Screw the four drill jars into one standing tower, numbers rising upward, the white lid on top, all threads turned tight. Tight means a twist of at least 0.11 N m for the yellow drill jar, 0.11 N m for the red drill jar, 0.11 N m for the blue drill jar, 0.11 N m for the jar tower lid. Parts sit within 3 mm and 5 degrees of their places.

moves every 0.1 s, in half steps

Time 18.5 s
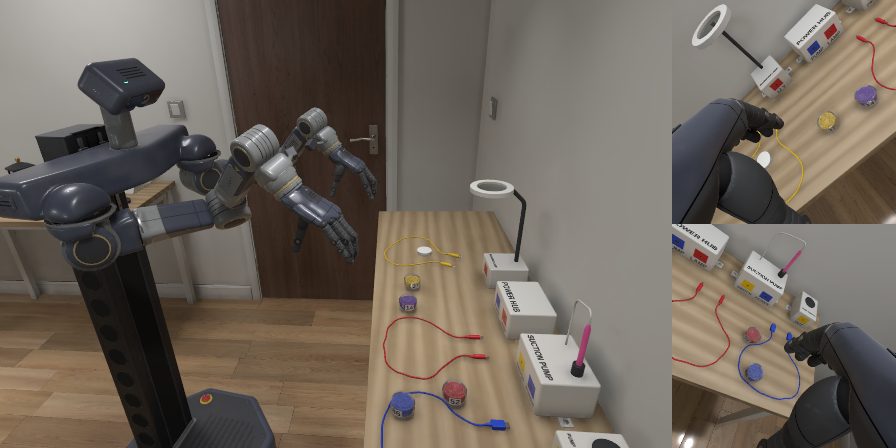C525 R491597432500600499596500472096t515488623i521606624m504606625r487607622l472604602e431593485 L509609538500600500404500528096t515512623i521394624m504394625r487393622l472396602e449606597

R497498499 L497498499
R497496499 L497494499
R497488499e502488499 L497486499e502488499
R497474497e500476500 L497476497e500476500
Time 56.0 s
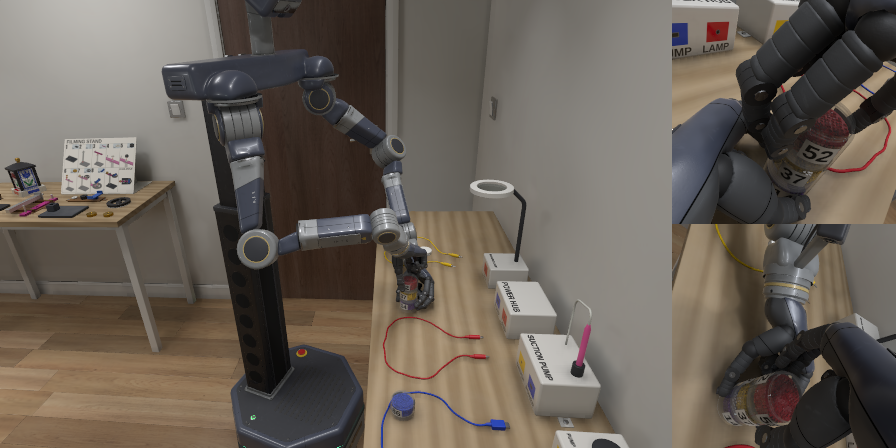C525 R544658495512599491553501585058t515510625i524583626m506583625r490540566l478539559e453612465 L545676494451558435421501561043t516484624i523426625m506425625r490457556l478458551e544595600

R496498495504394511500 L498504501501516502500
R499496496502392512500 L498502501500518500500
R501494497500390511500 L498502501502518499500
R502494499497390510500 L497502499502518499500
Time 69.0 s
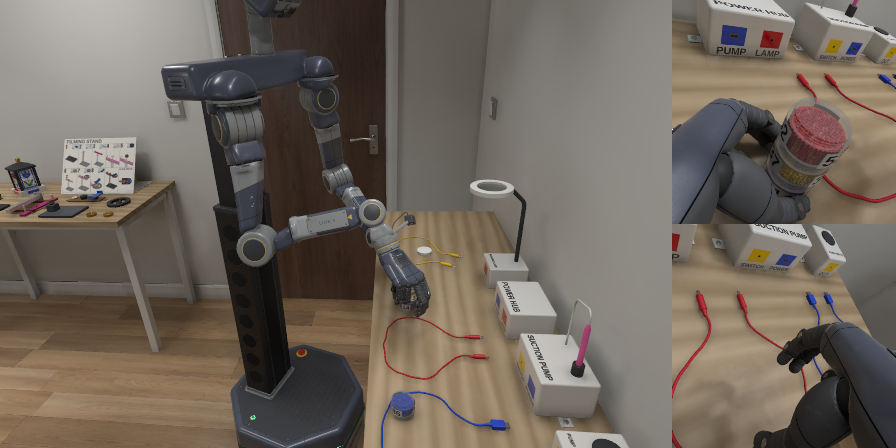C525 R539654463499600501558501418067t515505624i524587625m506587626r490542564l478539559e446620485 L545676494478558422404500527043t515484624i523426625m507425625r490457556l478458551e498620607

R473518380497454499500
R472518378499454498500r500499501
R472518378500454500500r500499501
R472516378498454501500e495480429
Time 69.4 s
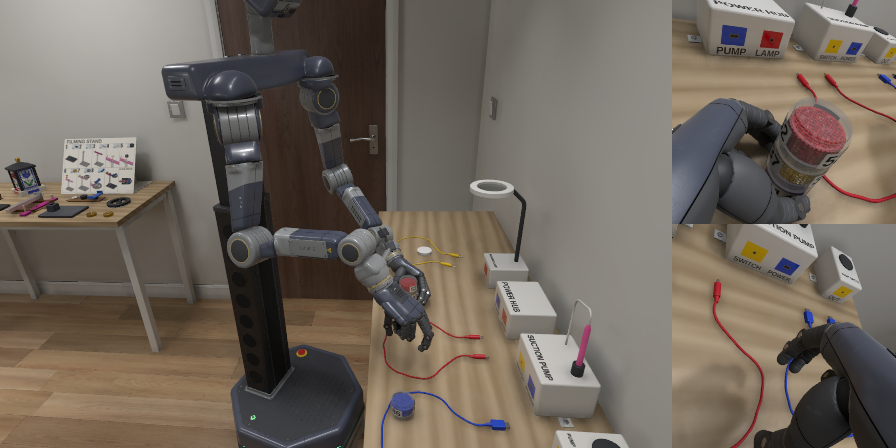C525 R533658432500600500585501447066t515506624i524587625m506587626r490540566l478539559e442620483 L545676494478558422404500527043t516484624i523426625m507425625r490457556l478458551e498620607

R473516380498454501500
R475518390500458500500
R481518407499462498500
R486520433499470498500
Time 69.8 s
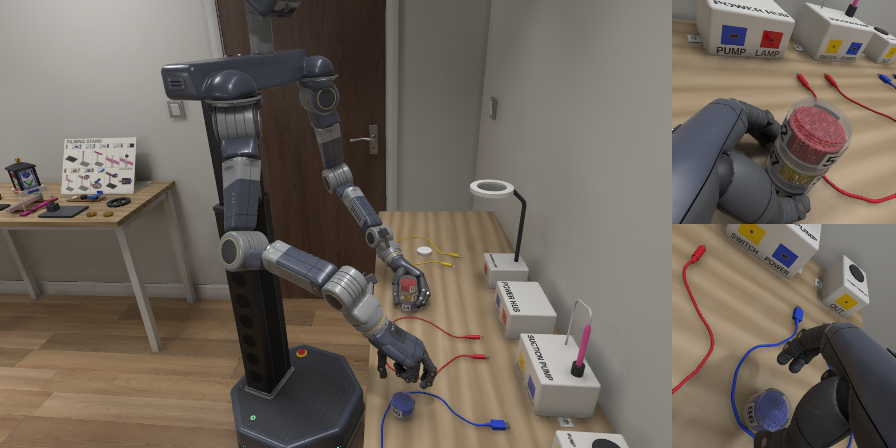C525 R528663409500600500597500474066t515506624i524587625m506587626r490540566l478539559e443612464 L545676494478558422404500527043t515484624i523426625m506426625r490457556l478458551e498620607

R492522460499480498500
R496518484498488501500 Lt501468492i499517496m500515495
R499508496498494501500
hold
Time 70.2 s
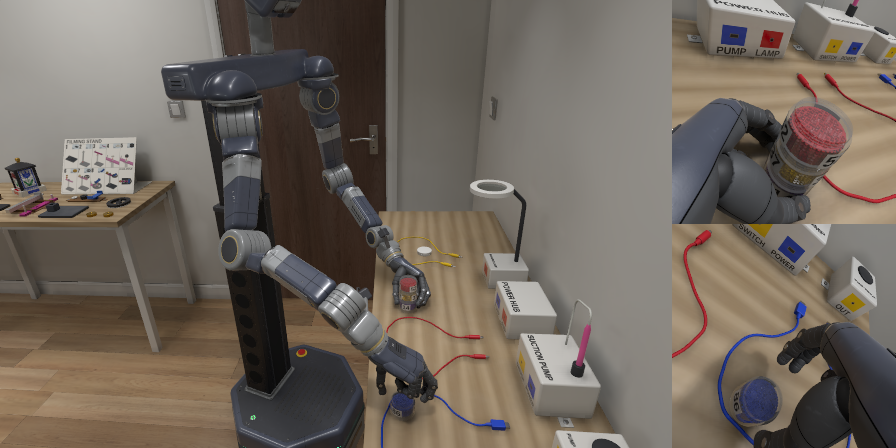C525 R527666405500600500598500482066t515506624i524587625m506587626r490540566l478539559e444609459 L545676494478558422404500527043t516484624i524426625m507426625r490457556l478458551e498620607

L499502503
hold
hold
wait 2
R499498504
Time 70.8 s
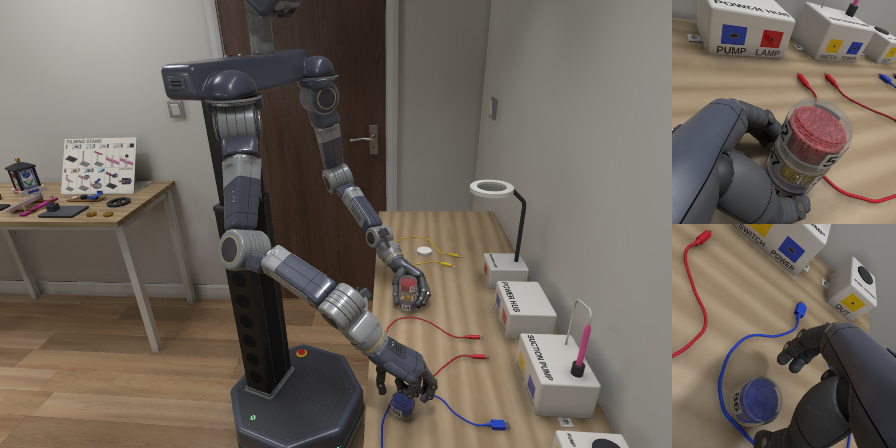C525 R527666405500600499598500482066t515506624i524587625m506587626r490540566l478539559e444609459 L545676494478558422404500527043t516484624i524427625m507426625r490457556l478458551e498620607

hold
hold
hold
R498518505t500505500i500494500m500495500
R498536507502500499500
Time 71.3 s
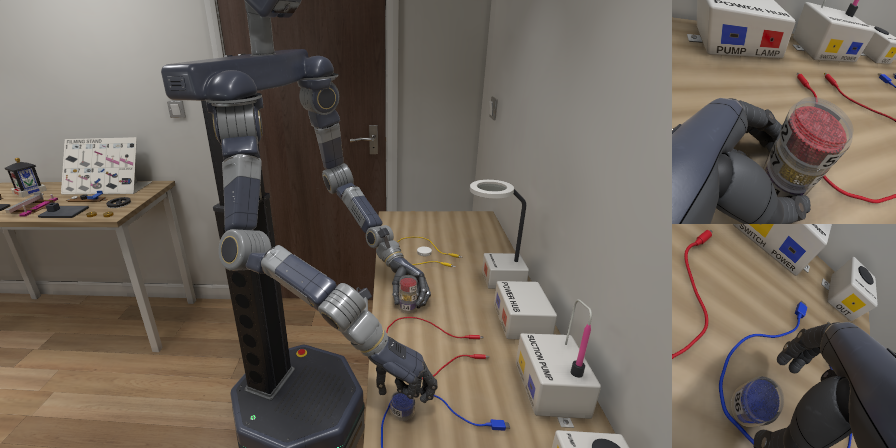C525 R527668405500600499598500482064t515507624i524586625m506586626r490540566l478539559e444609460 L545676494478558422404500527043t515484624i524426625m507426625r490457556l478458551e498620607

R498538507i500495500m500495500
R499528503t500504500i500495500m500495500
R499516503t500504500i500495500m500494500
Rt500504500i500495500m500494500
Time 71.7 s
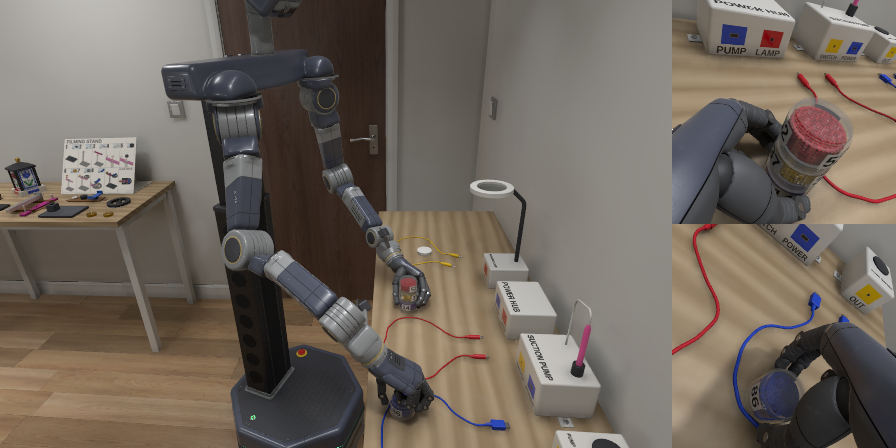C525 R527674406500600500598500482051t515513624i524578625m506579626r490540566l478539559e446610460 L545676494478558422404500527043t516484624i524427625m507426625r490457556l478458551e498620607

Rt500504500i500495500m500494499
Rt500504500i500495500m500494500
Rt500499500i500495500m500499500
Rt501505499i500499500m500498499
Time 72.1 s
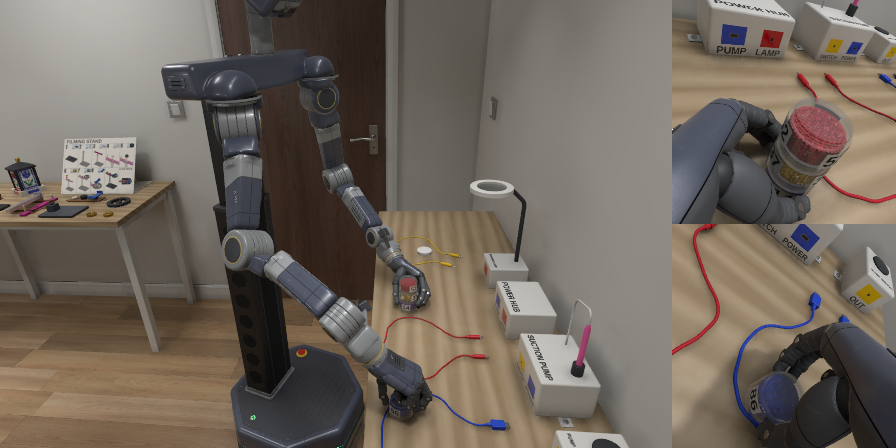C525 R527674406500600500598500482046t515513625i524574625m506575626r490540566l478539559e446610460 L545676494478558422404500527043t516484624i524427625m507426625r490457556l478458551e498620607

Rt501514498i499496499m500495498r500500498l501501498
Rt502522496i499493498m500491497r500500497
Ri499491498r500500497l501501497
Rt501521496i499489498m500489497r500500497
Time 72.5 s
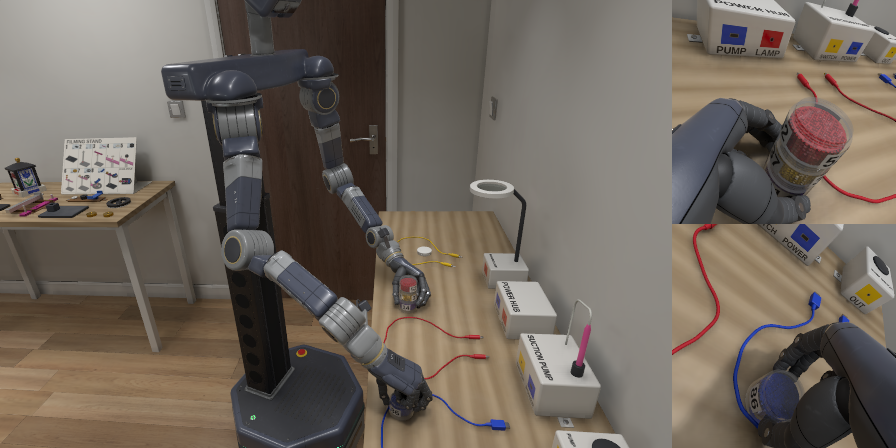C525 R527674406500600500598500482043t515516624i524574625m506575625r490540563l479540557e446610460 L545676494478558422404500527043t516484624i524427625m507426625r490457556l478458551e498620607

Rr500500497l500500498
Rr500500497l500500498
R501488502499492498500r500500497l500500498
R501468502499478498500
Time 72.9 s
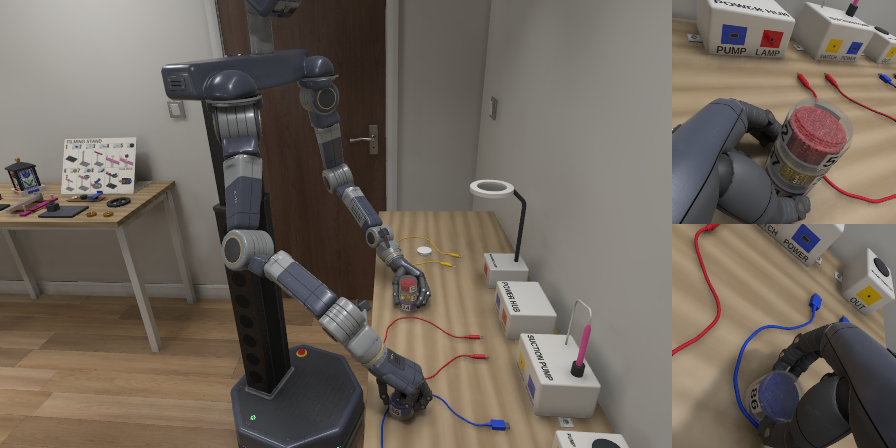C525 R527674406500600500598500483043t515516624i524574625m507574625r490540560l479540554e446610460 L545676494478558422404500527043t516484624i524427625m507426625r490457556l478458551e498620607

R498444501500462500500r500501497l500501498
R499420503500442500500
R504408522500426500500e515450441 L499502503500504500500
R511406553500412500500r499501499l500501499 L499502503500510500500
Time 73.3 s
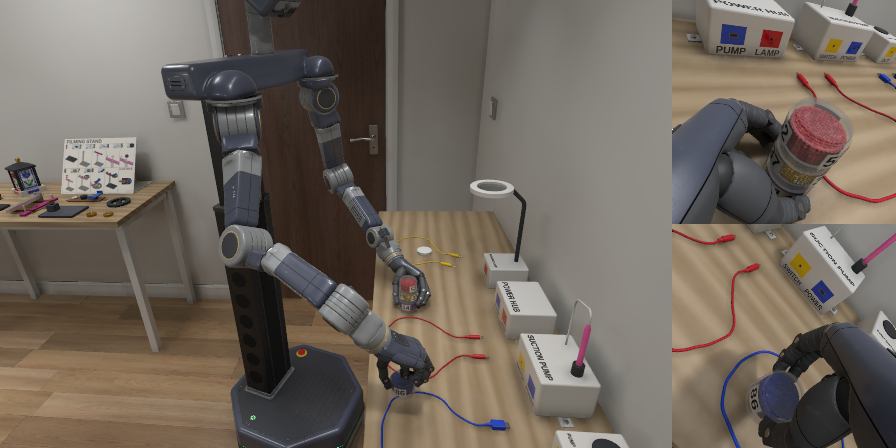C525 R528658408501600500597499525043t515516624i524574625m507574625r490541557l478541552e447602451 L545676494477558422404500528043t515484624i524426625m507426625r490457556l478458551e500619607

R516424586501406502500 L501502502500516500500
R522454613501404502500 L501502504500522500500
R526474629500402500500r500502499 L503502503500526500500
R525482632500402500500 L503502503500526500500
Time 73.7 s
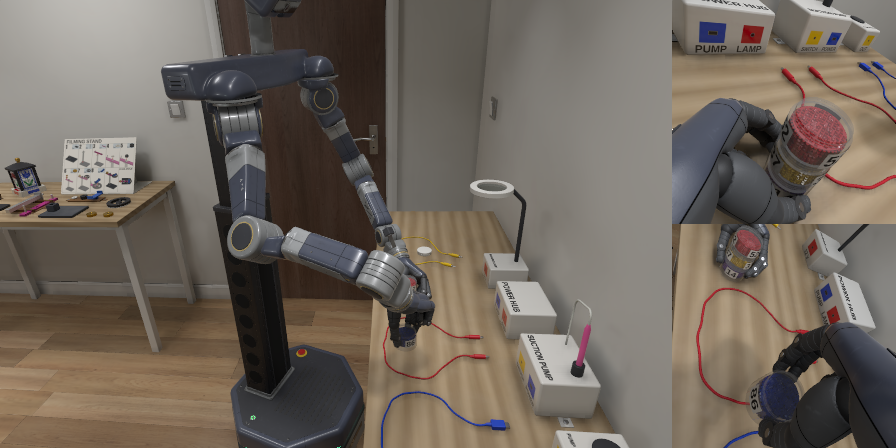C525 R532646430501600499556500583043t515516624i524574625m507574625r490542556l478542551e456597446 L545676494465558426409500543043t516484624i524427625m507426625r490457556l478458551e520612610

R524484630501404502500e568476501 L503502501500526500500
R524482630501404502500 L503502501501526497500
R524482630503404501500 L503502501501526497500
R524482630503404501500 L503502501500528500500
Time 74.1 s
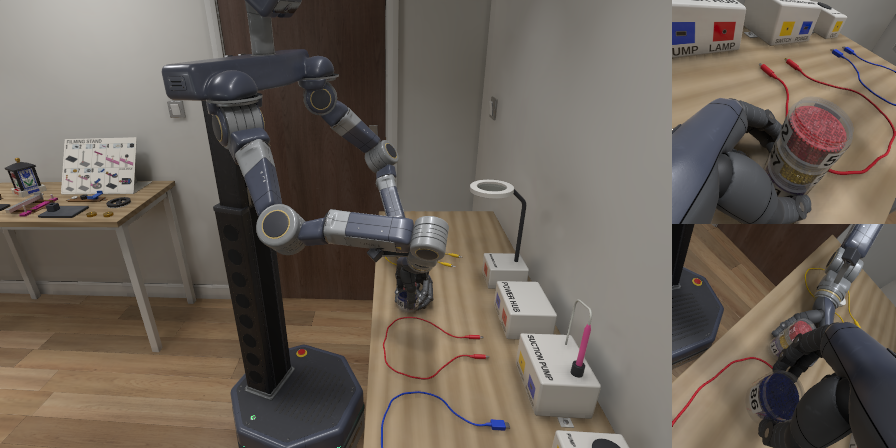C525 R537643458500600500486500599043t515516624i524574625m507574625r490543556l478542551e472592449 L545676494452558434419501559043t516484625i524426625m507426625r490457556l478458551e539600604

R526484629500404500500 L504502501500528500500
R526484629500404500500 L504502501502526499500
R521492616500412500500e591464562 L502502499502524499500
R516510596500424500500e575470566 L502500499500522500500
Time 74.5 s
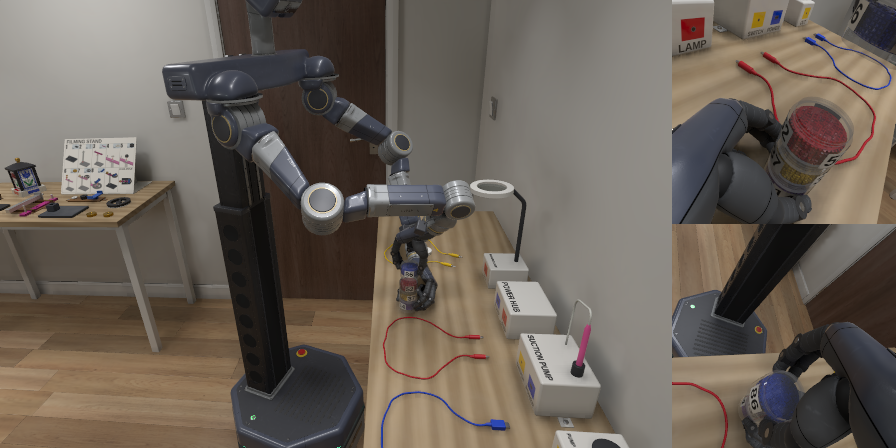C525 R543640485500600500424500565043t515516624i524574625m507574625r490543556l478542551e492585460 L545676494440558445432500573043t516484625i524427625m507426625r490457556l478458551e547591592

R511526566500440500500e557482562 L500500500500518500500
R505534532502458499500e534492545 L497502499502514499500e501498478
R499526509502476499500e518496525
R496512499500490500500
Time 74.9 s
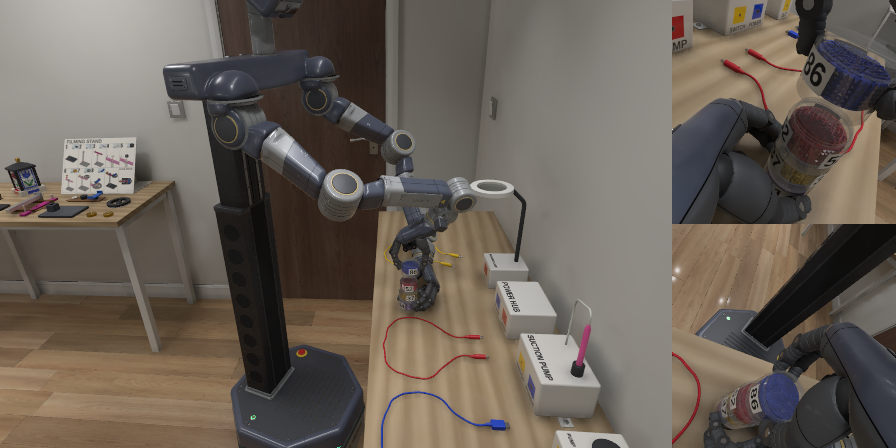C525 R545646494500600500406500535043t515516624i524574625m507574625r490543556l478542551e500583470 L545676494435558451440500580043t516484625i524427625m507426625r490457556l478458551e548589588

hold
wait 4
R497498499
hold
hold
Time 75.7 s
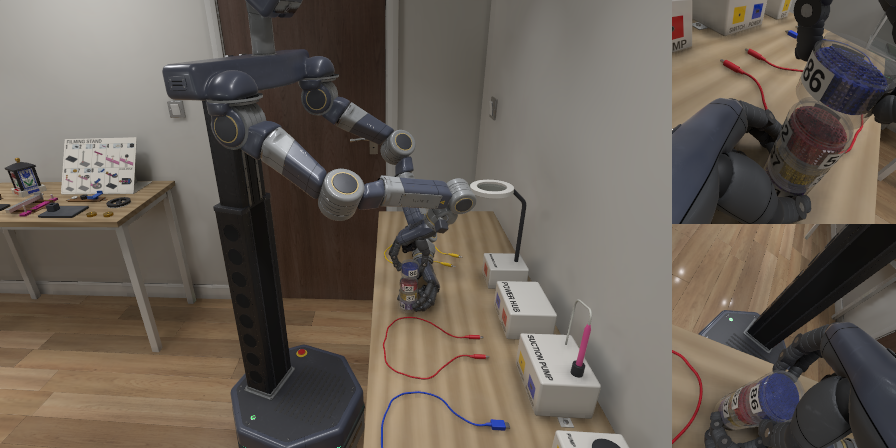C525 R545647494500600500406500535043t515516624i524574625m507574625r490543556l478542551e500583470 L545676494435558451440500580043t516484625i524427625m507426625r490457556l478458551e548589588

hold
R494506502
R492514503t503521496
R492516503 Lt499467491i498516496m499514496
R496514501
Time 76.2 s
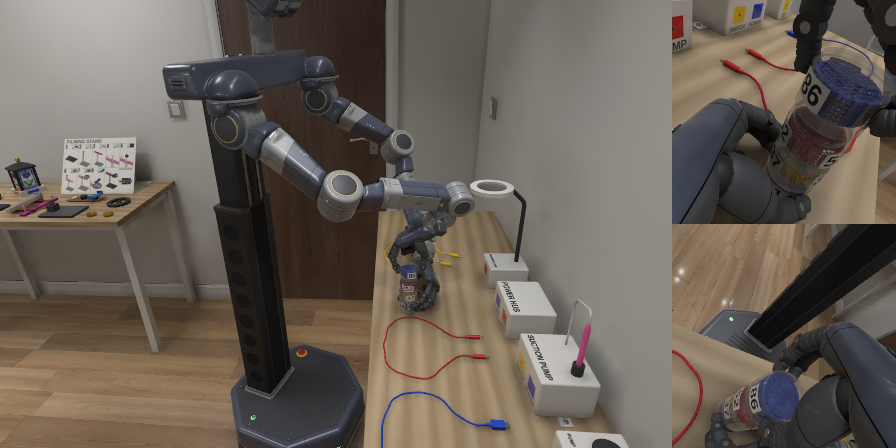C525 R544649494500600500406500535043t516516624i524574625m507574625r490543556l478542551e499584471 L545676494435558451440500580043t516484624i524427625m507426625r490457556l478458551e548589588

R497510499
R497504499501506497500 L498502501
R498502501501532497500 L498502501499496498500
R498502501500562500500 L497502503499492498500
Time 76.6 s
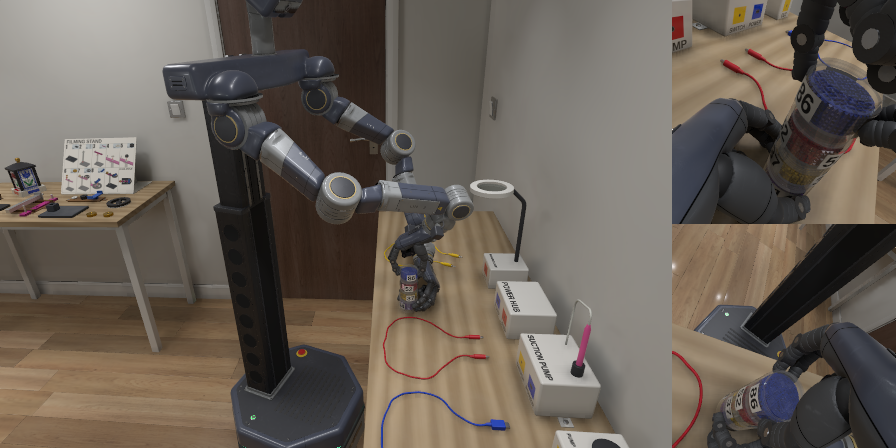C525 R544651494501600500410501544043t516516624i524574625m507574625r490543556l478542551e498586470 L545676494436558450439500579043t515484624i524426625m507426625r490457556l478458551e548589588

R498502501500586500500 L497502503500486500500
R498502501500602500500e429546458 L496502501500484500500
R498502501500608500500 L494504502500482500500
R499502498502610499500 L494504502500482500500
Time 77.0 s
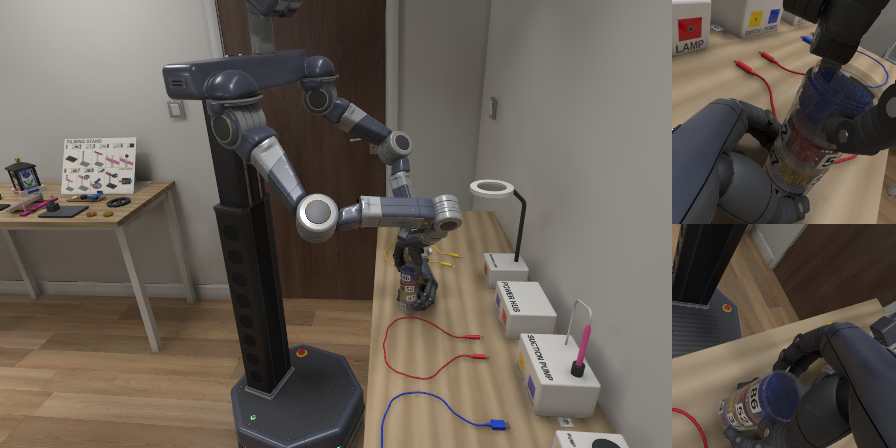C525 R544651494500600500461501592043t516516624i524573625m507574625r490543556l478542551e483595462 L545676494441558444431500572043t515484624i524426625m507425625r490457556l478458551e547592594

R499502498502610499500 L494504502499482498500
R499502498500610500500e399564514 L494502502499484498500
R499502498500610500500t501521496 L494504502500484500500t501468491
R501502497500610500500 L496504501500482500500
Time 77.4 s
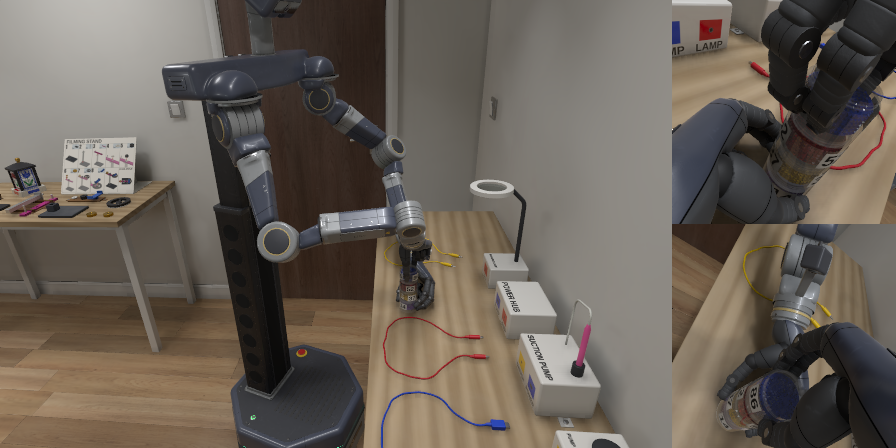C525 R544651494500600500542500591043t516516624i524574625m507574625r490543556l478542551e461610465 L545676494448558437423500563043t515483624i524426625m507425625r490457556l478458551e542597601

R501502497500610500500 L497502503499482498500
R499502498499610498500 L497502503499482498500
R499502498499608498500 L496504501500482500500
R501502497500606500500 L496502501500482500500
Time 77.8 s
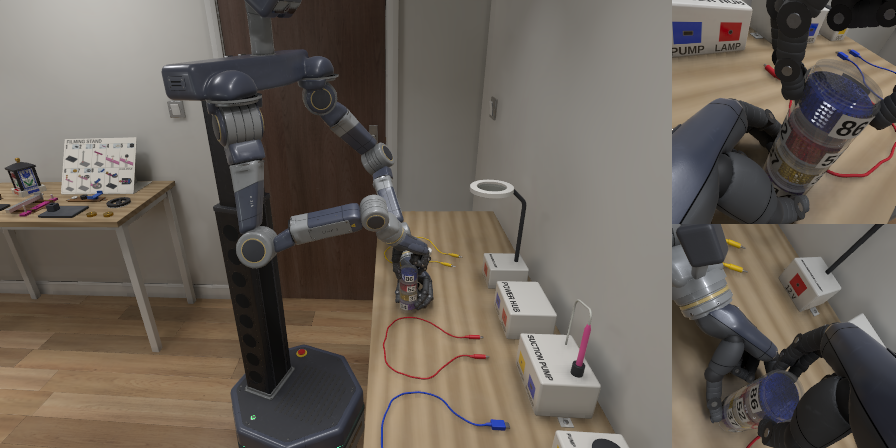C525 R545651494500600501591499541043t515516624i524574625m507574625r490543556l478542551e446620483 L545676494456558432416500554043t515483624i524426625m507425625r490457556l478458551e533605607

R501500497500604500500e483512559 L497502503502484499500
R499500496498602501500e501506542 L496502501500484500500t502469492m499516495
R497502497498600501500e521500522 L496502501499484498500
R497502499498598501500 L497502503499484498500
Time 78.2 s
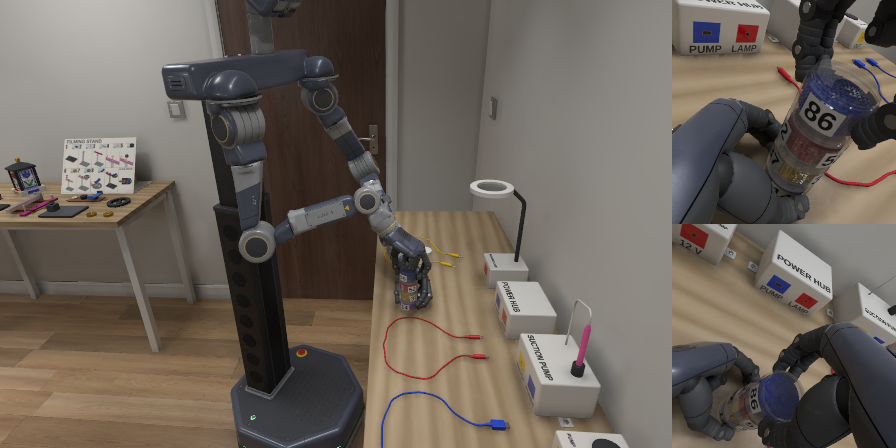C525 R545651494500600501590501457043t515516624i524573625m507574625r490543556l478542551e446621493 L545676494465558426410500543043t515483624i524426625m507425625r490457556l478458551e520612610

R497502499500602500500 L497502503500484500500
R497502499500606500500 L496502501500482500500
R497500499498600501500 L499502503502482499500
R498500501498588501500 L499502503502486499500
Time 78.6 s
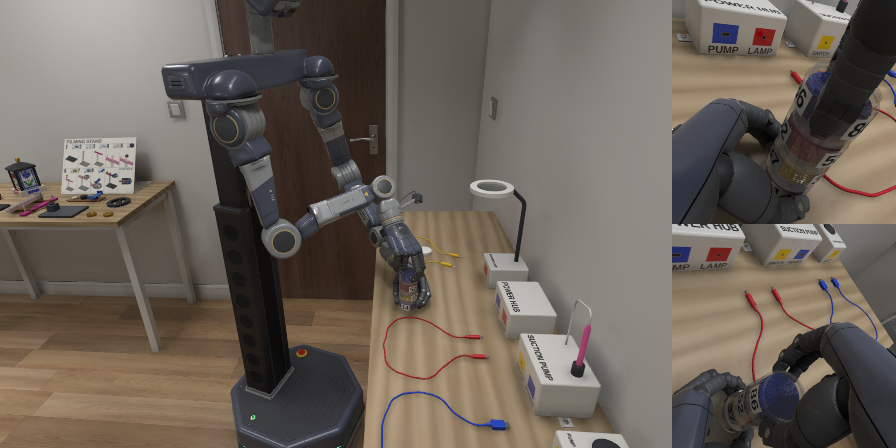C525 R544651493501600500535500407043t515516624i524573625m507574625r490543556l478542551e463618490 L545676494474558423405500531043t515483624i524426625m507425625r490457556l478458551e504618608

R498500501500562500500 L499502503500490500500
R498500501501530502500
hold
hold
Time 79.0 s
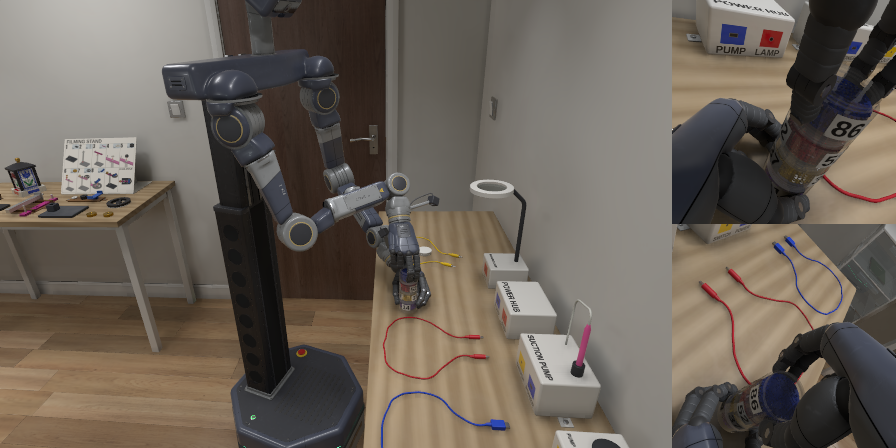C525 R544651493501600500507500400043t515516624i524573625m507574625r490543556l478542551e471615492 L545676494477558422404500528043t515483624i524426625m507425625r490457556l478458551e499620607

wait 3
R498502501
hold
hold
R498502501500498500500t501511499i499495499m500495499
R498500501500496500500t499500500i500499500m500499500
R498500501500492500500t500499500i500502500m500501500
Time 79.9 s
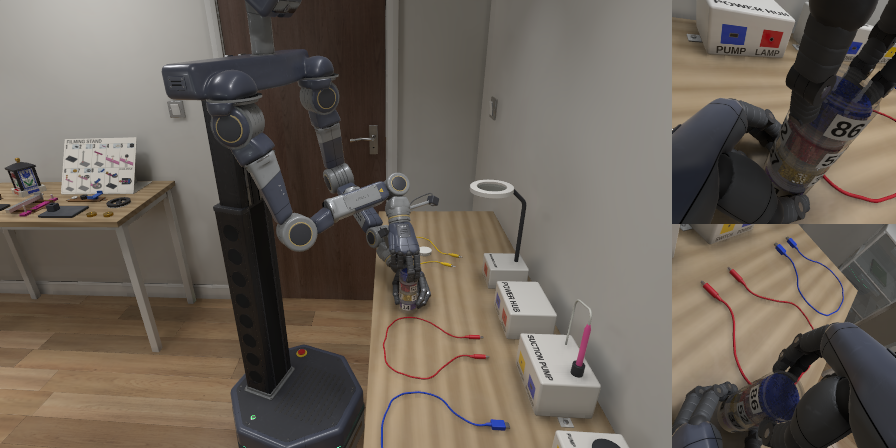C525 R544651493500600500509500400044t515515624i524574625m507574625r490543556l478542551e470615491 L545676494477558422404500528043t515483624i524426625m507425625r490457556l478458551e499620607

R498500501500486500500t500498500i500503500m500503500
R500500500500464500500t500497500i500504500m500504500 L499502503500504500500
R500500500500436500500t500494500i500508500m500508500r500499502l500499501 L501502502500510500500
R500500500500412500500r500498505l500500503 L500502500502514499500
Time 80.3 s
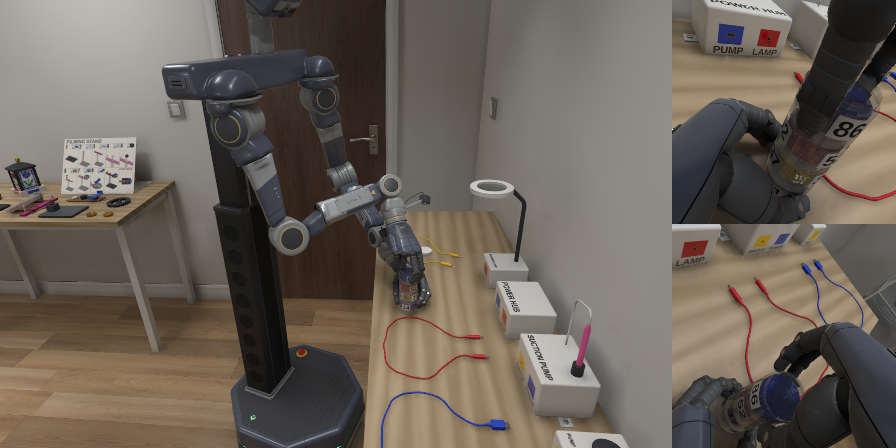C525 R545652493500600500536500407053t515511624i524579625m507580625r490543556l478542551e463618490 L545676494475558423405500531043t516483624i524426625m507425625r490457556l478458551e504619608

R500498500500400500500t500499500m500504500r500499504l500499504 L500502500502514499500
R498498501499400498500r500497504 L498502501500516500500
R498498501499404498500r500498504l501498504 L500502500500516500500
R500498500499404498500i499500500e461504504 L500502500500514500500
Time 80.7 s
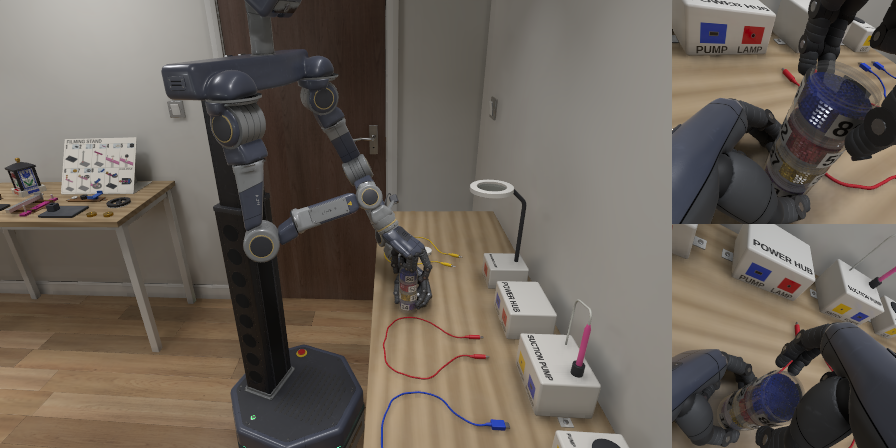C525 R545651494499600500590501456059t515510624i524583625m507584625r490540562l478540556e446621493 L545676494467558426409500541043t516483624i524426625m507425625r490457556l478458551e518613610

R503498501499402498500r500500502l501499503e485498476 L500502500500514500500
R500500500499400498500r500500502 L500502500500516500500
R496502501500394500500e523488436 L502502499500518500500
R496500501500392500500r500501502l500500501 L502502499502518499500
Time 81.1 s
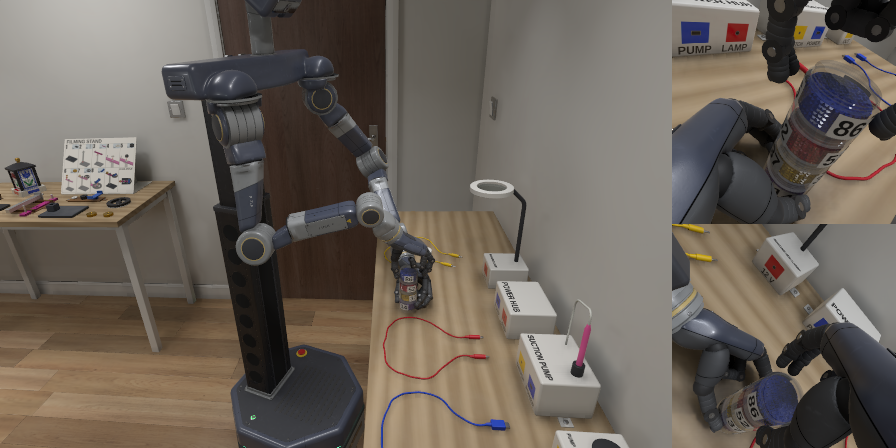C525 R545651494500600500598500520059t515510624i523583625m507584625r490540565l479539559e446620485 L545676494459558429413500550043t516483624i524426625m507425625r490457556l478458551e531606608

R496500499500392500500 L502502499502516499500
R496500501501390502500 L500502500500516500500
R497498503501390502500 L501502502500518500500
R497498503501390502500 L501502502500518500500
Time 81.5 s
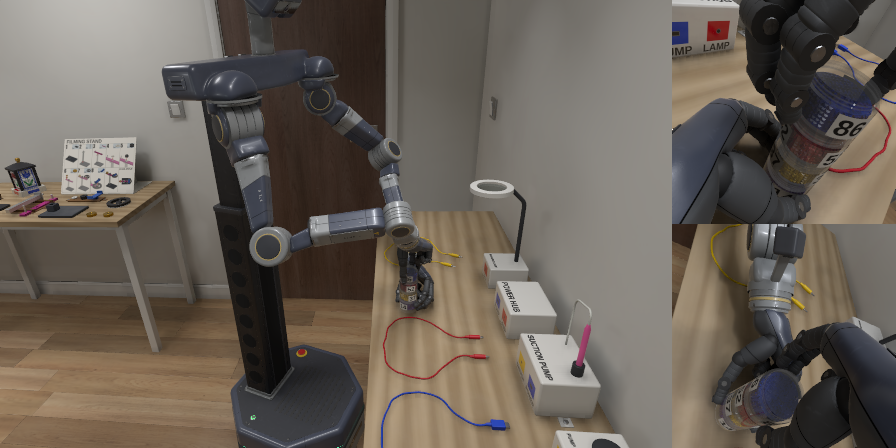C525 R545652494500600500543500590059t515510624i523583625m507584625r490541566l478539560e461611467 L545676494450558436421501562043t516483624i524426625m507425625r490457556l478458551e541598602

R496498501500392500500 L500502500500518500500
R496496501500392500500 L500502500502518499500
R496498501500392500500 L500502500502516499500
R496498501500392500500 L500502500500516500500
